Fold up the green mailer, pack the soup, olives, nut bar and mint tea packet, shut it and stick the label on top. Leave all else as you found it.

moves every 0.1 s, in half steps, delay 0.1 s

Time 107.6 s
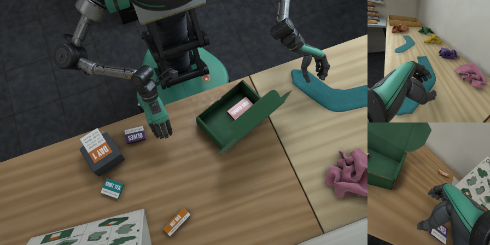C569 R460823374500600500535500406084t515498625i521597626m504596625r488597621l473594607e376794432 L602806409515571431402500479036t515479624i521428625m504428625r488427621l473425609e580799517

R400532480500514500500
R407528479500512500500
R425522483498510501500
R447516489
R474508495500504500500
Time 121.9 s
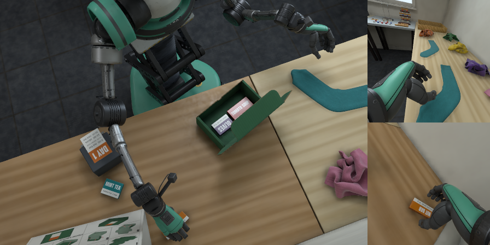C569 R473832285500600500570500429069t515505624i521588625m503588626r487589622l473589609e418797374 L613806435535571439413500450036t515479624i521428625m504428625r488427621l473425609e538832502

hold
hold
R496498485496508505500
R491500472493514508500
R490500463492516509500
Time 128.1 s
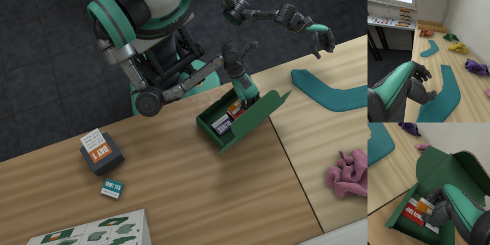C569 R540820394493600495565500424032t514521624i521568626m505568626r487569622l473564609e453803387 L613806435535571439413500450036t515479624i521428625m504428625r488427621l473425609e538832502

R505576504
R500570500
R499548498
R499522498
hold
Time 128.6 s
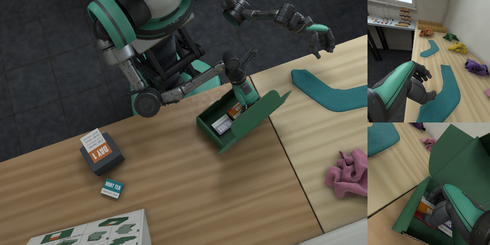C569 R541835395493600495565500424032t514521624i521568626m505568626r487569622l473564609e450807388 L613806435535571439413500450036t515479624i521428625m504428625r488427621l473425609e538832502

Rt501512498r500498499
hold
hold
Rt500506499i500497499m500498499r500499500
R501496502t499500500i500499500m500500501r500501500
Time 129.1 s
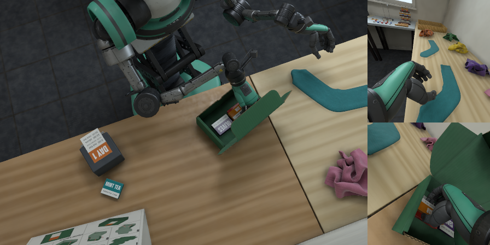C569 R541835395494600495565500424032t515521624i521568626m505568626r487569621l473564609e450807388 L613806435535571439413500450036t515479624i521428625m504428625r488427621l473425609e538832502

R501498502t499499500i500501500m500501500l500501500
R500496500t500499500i500502500m500502500r500502500l500502500
R498480501t500498500i500503500m500502500r500503500l500503500
R498452501t500497500i500503500m500503500r500504500l500504500
R499422498t500493500i500510500m500509500r500509500l500512500e520456480
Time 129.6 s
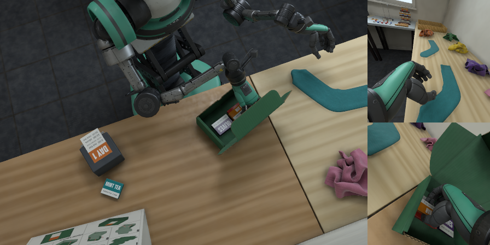C569 R541832395494600495565500424037t514519624i521571626m504571626r487572621l472567609e451806388 L613806435535571439413500450036t515479624i521428625m504428625r488427621l473425609e538832502

R493404490498502501500t500488500i500514500m500514499r500513500l499519500e516426461
R469416468500508500500t501485500i500517500m500517500r501516500l499522499e489428451
R444442445502514499500t501483500i500517500m500517500r501517500l500519497e455458456
R423472423502518499500i500513500m500513500r500513500l501512496e430488463
R418486417500518497500t500495499e419500468
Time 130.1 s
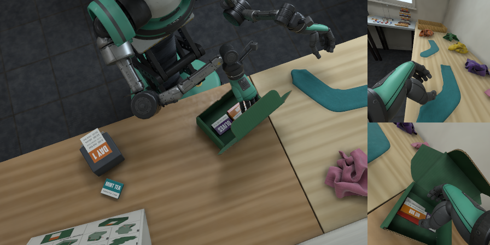C569 R536815389494600495561500421074t515502625i521590626m504590626r487591622l471593608e449794380 L613806435535571439413499450036t515479624i521428625m504428625r488427621l473425609e538832502

R415496416502520499500t500499500r500503500e414504475
R418496417502520499500e414500479
R418496417502520499500e415496483
R418496417500520497500e413494487
R417494415500520497500
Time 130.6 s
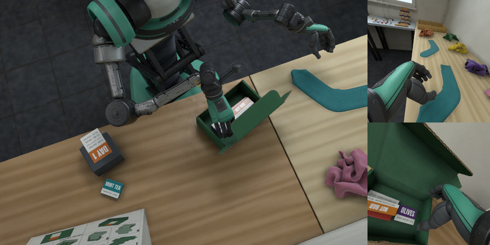C569 R515813369495600497547500412087t515496624i521598626m504597626r487598622l473597606e428794373 L613806435535571439413500450036t515479624i521428625m504428625r488427621l473425609e538832502

R415496416502520499500
R415496416502520499500
R418496417500520497500
R418496417499520498500
R418496417499520498500e432474509
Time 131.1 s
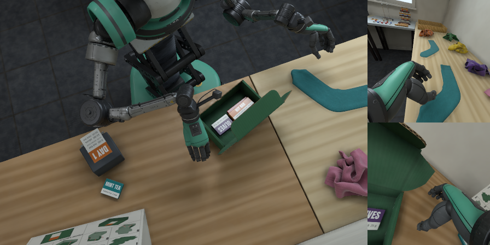C569 R492812345498600498529499404087t515496625i521598626m504597626r487598622l473597606e404791373 L613806435535571439413500450036t515479624i521428625m504428625r488427621l473425609e538832502

R415496416502520499500
R415494416500520497500
R420496420500518497500
R427496425500518497500
R440496440502514499500
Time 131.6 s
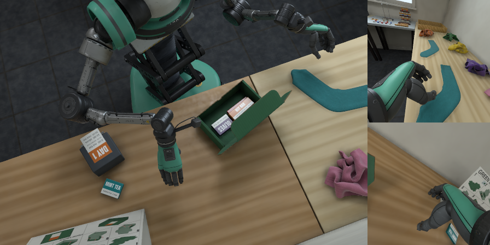C569 R472811325499600499513500401087t515496625i521598626m504597626r487598622l473597606e390785376 L613806435535571439413500450036t515479624i521428625m504428625r488427621l473425609e538832502

R456498458500510500500
R477498480
R492498493
R500498500500502500500
hold
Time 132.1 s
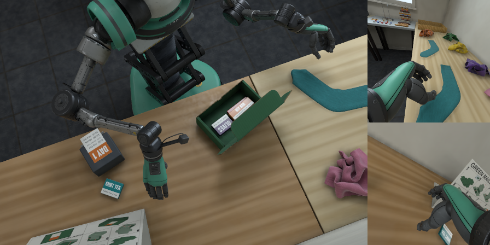C569 R464810317500600500507500400087t515496625i521598626m504597626r487598622l473597606e388784377 L613806435535571439413500450036t515479624i521428625m504428625r488427621l473425609e538832502

hold
B496499500
B485497501
B469494501
B454492502
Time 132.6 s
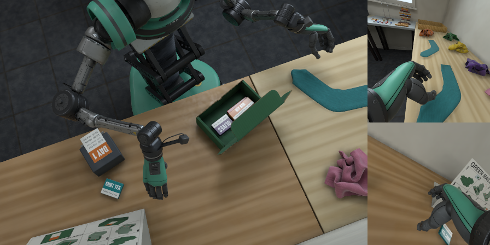C569 R464811318499600500506500400087t515496625i521598626m504597626r487598622l473597606e386784378 L613807436535571439413499450036t515479624i521428625m504428625r488427621l473425609e536832503

B444490502
B441489502
B444489501
B453491501
B467494501
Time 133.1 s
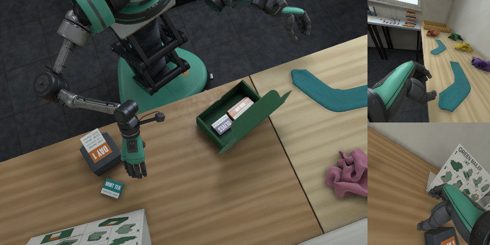C569 R444810337500600500507500400087t515496625i521598626m504597626r487598622l473597606e367784395 L592805456536571439414500449036t515479624i521428625m504428625r488427621l473425609e517832522

B484497501
hold
hold
hold
hold
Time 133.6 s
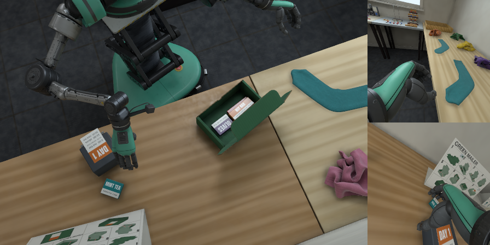C569 R439811342500600500507500400087t515496625i521598626m504597626r487598622l473597606e361784401 L586807461535571439414500449036t515479624i521428625m504428625r488427621l473425609e510832528

hold
hold
hold
hold
hold
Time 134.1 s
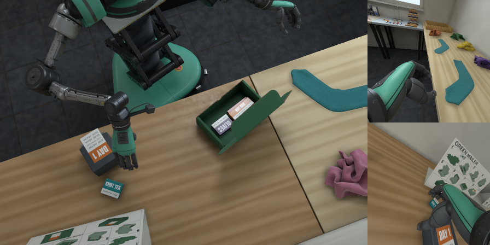C569 R438810342500600500507500400087t515496625i521598626m504597626r487598622l473597606e361784401 L586806461536571439414500449036t515479624i521428625m504428625r488427621l473425609e510832528

hold
R484502485500508500500
R468508467500516500500
R448518444500526500500
R437528432500530500500
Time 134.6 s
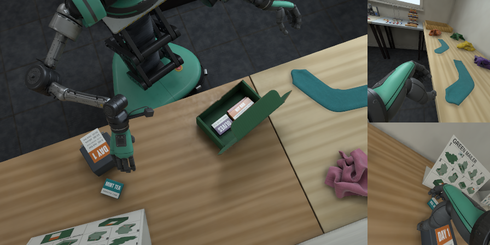C569 R435811339500600500502500400087t515496625i521598626m504597626r487598622l473597606e361784401 L586806462536571439414500449036t515479624i521428625m504428625r488427621l473425609e510832528

R432544429500534500500
R434558432500532500500
R441568437500530500500
R447570442500526500500
R461560457498520501500
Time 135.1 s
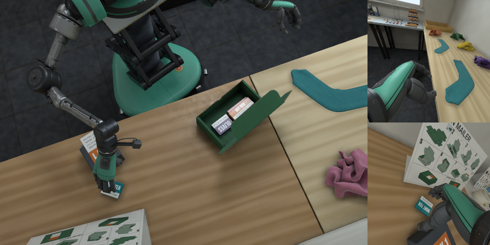C569 R419822322500600501476501403087t515496625i521598626m504597626r487598622l473597606e361786402 L586806461536571439414500449036t515479624i521428625m504428625r488427621l473425609e510832528

R473542470498514501500
R486520485497508500500
hold
R498500501
hold
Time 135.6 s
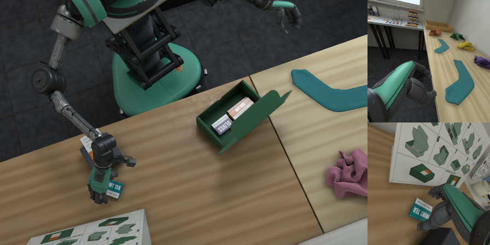C569 R413832315500600500465500406086t515496625i521598626m504597626r487598622l473597606e363789402 L586806461536571439414500449036t515479624i521428625m504428625r488427621l473425609e510832528

hold
R497518502501498502500t500505500i500496500m500495500r500495500l500495502
R492534506501496502500t500511500i500491500m500489500r500489500l500489503
R492544506t500511500i500490500m500489500r500488500l500488502e489502506
R497538502t500511500i500491500m500488500r500488500l500489500
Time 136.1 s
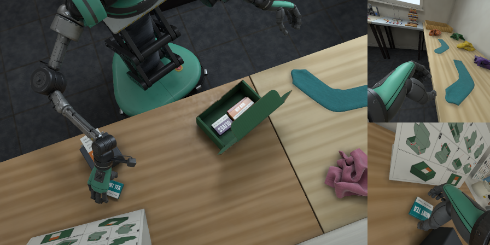C569 R412836316499600500467500406072t515504625i521591626m504590626r487590622l473587610e362790403 L586806461536571439414500449036t515479624i521428625m504428625r488427621l473425609e510832528

R500524500t500510500i500491500m500488500r500488500l499493499
R501510502t500510500i500491500m500495500r500495500l499498499
Rt500499500i500502500m500500499r500500499l500501500
Rt499504499i500503499m500499499r500499500l500502500
Rt499508499i500500499m500497499r500499500
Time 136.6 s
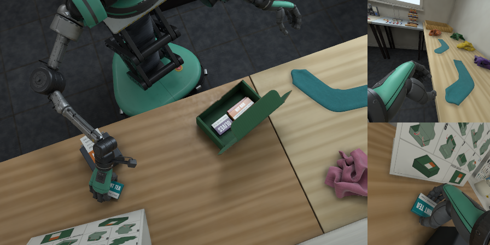C569 R412840316499600500467500406057t516511625i521583626m504582625r487581621l472580609e362790403 L586806461536571439414500449036t515479624i521428625m504428625r488427621l473425609e510832528

Rt500510499i500497500
Rr500498500
R500496500t500512499i500495500m500493500l500497500
R500478500
R499454498t499511499i500495499m500492499l500497500
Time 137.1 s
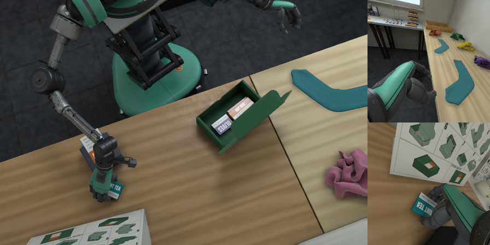C569 R412840316499600500467500406053t516513624i521582626m504581626r487581622l472579609e362790403 L586806461536571439414500449036t515479624i521428625m504428625r488427621l473425609e510832528

R499422498m500493499
R501402502500498500500r501498500
R512392506500496500500
R528400514500492500500
R558428531500484500500
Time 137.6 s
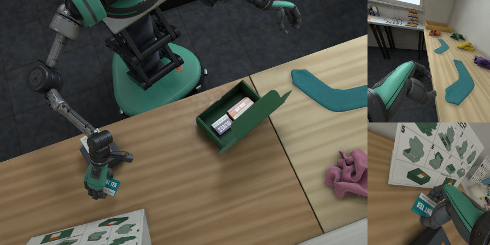C569 R413822317500600500468500405053t516513624i521581625m504580626r488580622l472577609e362786401 L586806461536571439414500449036t515479624i521428625m504428625r488427621l473425609e510832528

R583458545500476500500
R597482553502472499500e527504490
R601488555502472499500e532506489
R601490555500472500500e537508490
R601490555500470500500e544512489
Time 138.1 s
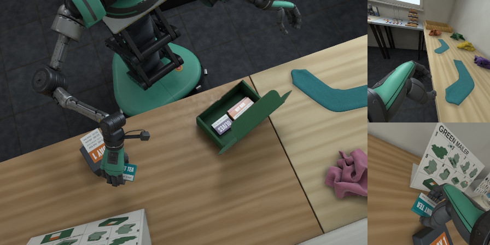C569 R435811329500600500489500401053t516513624i521581625m504580626r488580622l472577609e370786398 L586806461536571439414500449036t515479624i521428625m504428625r488427621l473425609e510832528

R599490553500470500500e546510491
R599494556500472500500e550510490
R601496555500472500500e554512492
R601498555502472499500e555510494
R601502555502470499500e556508495
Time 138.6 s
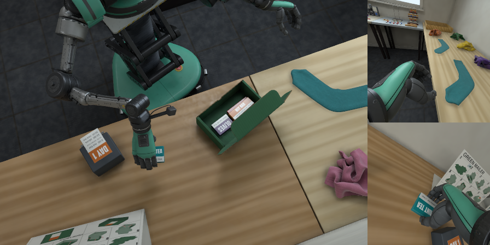C569 R457809341499600500511500401053t516513624i521581625m504580626r488580622l472577609e380788396 L586806461536571439414500449036t515479624i521428625m504428625r488427621l473425609e510832528

R601506555499472498500
R599510556500472500500
R598512554500472500500
R598514554500472500500
R598518554500472497500
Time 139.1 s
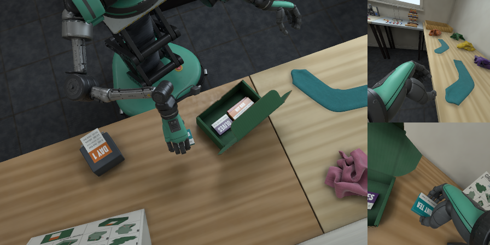C569 R485811356499600500538501407053t516513624i521581625m504580626r488580622l472577609e399791397 L586806461536571439414500449036t515479624i521428625m504428625r488427621l473425609e510832528

R598518554500472497500
R597518553499472498500e564498512
R595516551500472500500
R589516549500474500500
R570512540499480498500
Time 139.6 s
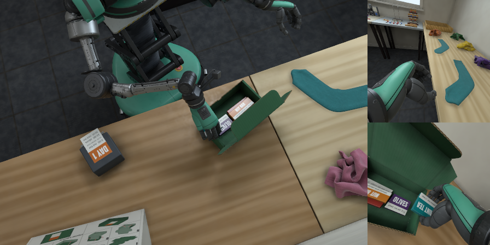C569 R509816369499600501559501419053t516513624i521581625m504580626r488580622l472577609e415791400 L586806461536571439414500449036t515479624i521428625m504428625r488427621l473425609e510832528

R549508529499486498500
R525504514
hold
Rt498512499m501494499r499498499
hold
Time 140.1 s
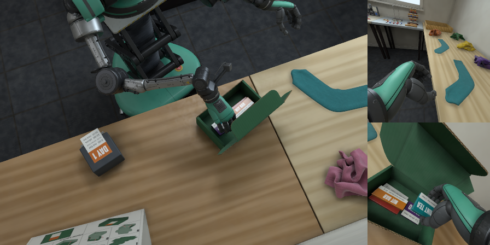C569 R518818374499600500565501424053t516513624i521581625m504580626r488580622l472577609e420791402 L586806461536571439414500449036t515479624i521428625m504428625r488427621l473425609e510832528

hold
R498520504
R495544506
R495568506
R498572504499502498500
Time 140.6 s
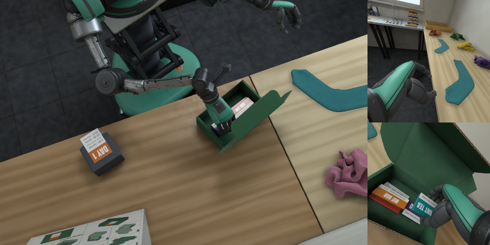C569 R517824375500600500565500424053t515513624i521581625m505580626r487580621l472577609e418794403 L586806461536571439414500449036t515479624i521428625m504428625r488427621l473425609e510832528

R500564503
R500544500
R500520500
hold
hold
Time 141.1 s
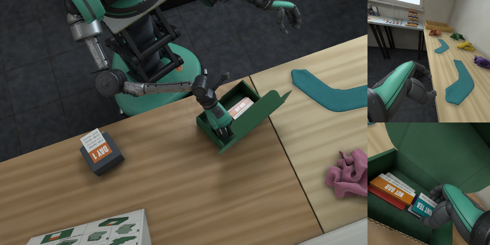C569 R517835375500600500565500424053t515513624i521581625m505580626r487580621l472577609e417798405 L586806461536571439414500449036t515479624i521428625m504428625r488427621l473425609e510832528

R500498500
hold
Rt500506499i500498500m500497499r500499500
R500496500t500499500i500499500m500499500r500499500
Ri500501500m500501500r500501500l500501500e499492496
R500500500t500499500i500502500m500502500r500502500l500502500
R500492500t500499500i500503500m500503500r500503500l500503500
R498474501t500498500i500503500m500503500r500504500l500504500
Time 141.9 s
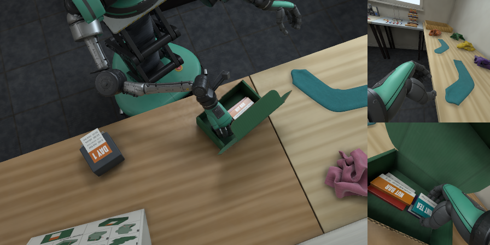C569 R517835375500600500565499424057t515510624i521582625m504582626r487581621l472578609e417797404 L586806461536571439414500449036t515479624i521428625m504428625r488427621l473425609e510832528

R500442500t500493500i500508500m500508500r500508500l500512499
R499418498501498502500r500507500l500512499
R485408494499496498500i500504500
R462414486496492495500
R434432475491488492500
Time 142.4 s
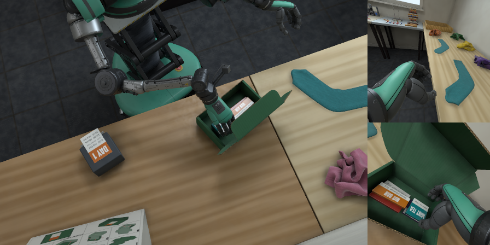C569 R516818374501600499566499425072t515503624i521590625m504590626r487590621l472592608e415792401 L586806462536571439414500449036t515479624i521428625m504428625r488427621l473425609e510832528

R414450465488482487500r501501500e397498472
R406468461488480487500e382502478
R406474461488480487500e382500488
R422478469489484488500
R440484477491488492500
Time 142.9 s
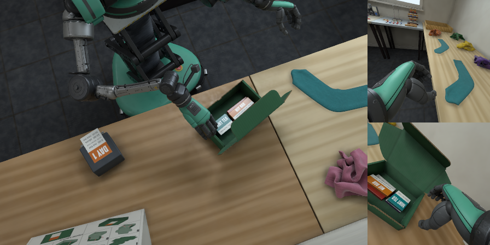C569 R495808365513599490576484437072t515503624i521590625m504590626r488591621l472592608e389792397 L586806461536571439414500449036t515479624i521428625m504428625r488427621l473425609e510832528

R465490486496492495500
hold
hold
hold
hold
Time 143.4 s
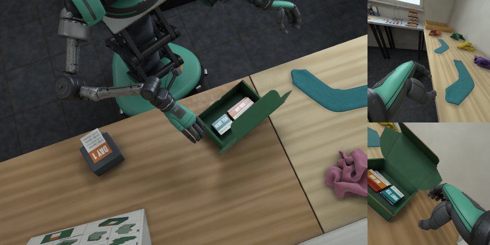C569 R489806363516598488578480441072t515503624i521590625m504590626r488591621l472592608e383791397 L586806461536571439414500449036t515479624i521428625m504428625r488427621l473425609e510832528

R503496488508504491500t500503500i500496500m500497500r500497500l500497501 L499496478494510499500
R508494474518506481500t500509500i500490500m500492500r500491500l500492501 L498492457489518498500
R511492464525508474500t500512500i500487500m500488500r500487500l500488501 L498488434482528499500
R513490463527510472500t500512500i500487500m500488500r500488500l500488500 L497486422479532498500
R514490462527510472500t500511500i500495500m500493500r500495500l500496500 L498484417479536498500
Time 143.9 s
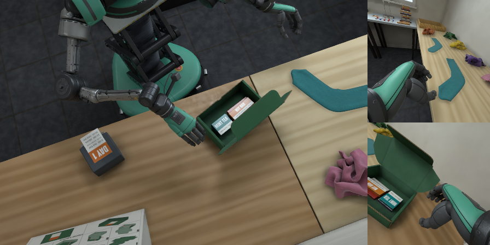C569 R491805359526596497574478436056t515510624i521581625m504583626r488582621l472584610e384793397 L585805454529566431409497459036t515479624i521428625m504428625r488427621l473425609e510832526

R515490464527510472500t500503500i500496500m500494499r500495500l500496500 L498484417479536498500
R514492462528510471500t500502500l500497500 L498484417476536498500
R514492465528510471500i500499500m500499500 L497486415476536498500
R513492463528510471500t500506499i500497500m500499500 L497484415476536498500
R514492465526510471500t500501500i501500500m499500500 L498484414479536498500
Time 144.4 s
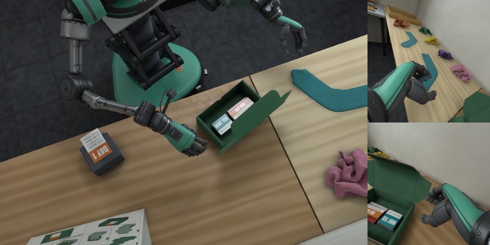C569 R496802349551584518561479424039t515519624i521573625m504574625r488574621l472575609e388796399 L584800430503550414400494493036t515479624i521428625m504428625r488427621l473425609e513829518

R514492462526512471500t500504500i500498500m500498500 L498486414477536500500e529478478
R515494464528510471500t500499500i500501500m500499500 L498486414476536498500
R515494464528510471500 L499486416476536498500
R515494466528510471500t500499500 L501486417479534498500
R515494466527510472500 L499488428482528499500
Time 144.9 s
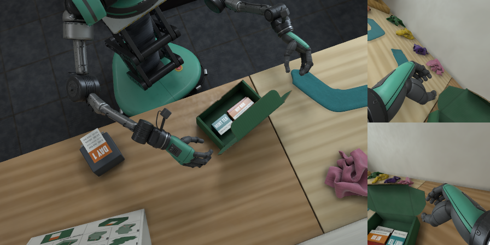C569 R501799341572563531550485414036t515521624i521573625m504572625r488574621l472575609e394799400 L583796408475533409403496525036t515479624i521428625m504428625r488427621l473425609e521822511

R515494466527510472500 L499490446486522498500
R515494466527510472500 L499494468492512499500
R515494466527510472500
R516494471524510475500
R512494476522508479500
